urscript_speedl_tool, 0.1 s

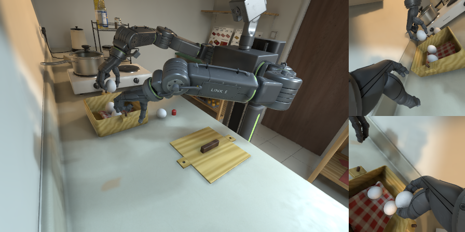R -242 263 642, 0 100 0, -74 0 -68, 36, tips 13 14 105, 20 63 105, 6 63 105, -8 35 47, -18 35 42. L -119 271 443, -27 96 2, 90 27 -34, 63, tips 13 -2 105, 20 -77 106, 5 -77 105, -8 -34 55, -18 -33 50. Base. Camera 403, 4 52 86, 100 -7 0

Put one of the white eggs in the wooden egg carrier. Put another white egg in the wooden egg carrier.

speedl(in_tool([-0.056, 0.035, 0.042, -0.02, 0.03, -0.06]), a=5) # right
rq_move(188) # right
set_thumb([0.000, 0.000, 0.000]) # right
set_index([0.000, 0.000, 0.000]) # right
set_middle([0.000, 0.000, 0.000]) # right
set_ring([-0.009, 0.009, -0.009]) # right
set_little([0.000, 0.000, 0.000]) # right
speedl(in_tool([0.000, 0.000, 0.000, 0.00, 0.00, 0.00]), a=5) # left
rq_move(57) # left
set_thumb([0.000, 0.000, 0.000]) # left
set_index([0.000, 0.000, 0.000]) # left
set_middle([0.000, 0.000, 0.000]) # left
set_ring([0.000, 0.000, 0.000]) # left
set_little([0.000, 0.000, 0.000]) # left
set_base([0.000, 0.000, 0.00])
